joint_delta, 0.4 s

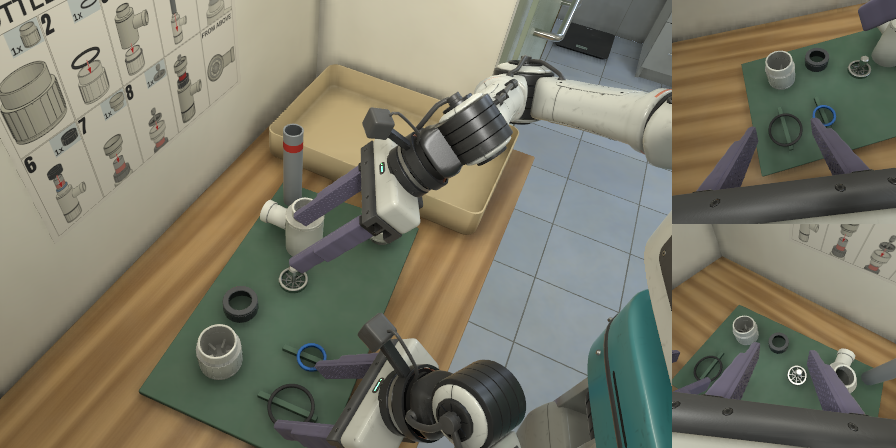R joints 54 47 -51 131 41 -90 -122, 506 -161 166, 67 13 -73, 16 -99 -4, 70. L joints 24 8 -45 124 5 -99 -150, 461 11 76, 60 -23 -77, -35 -94 0, 78. Torso joints 389. Base. Camera 423 278 711, 7 -65 -75, -98 -18 7

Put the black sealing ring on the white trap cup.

L497505493466496535501500 B500500500
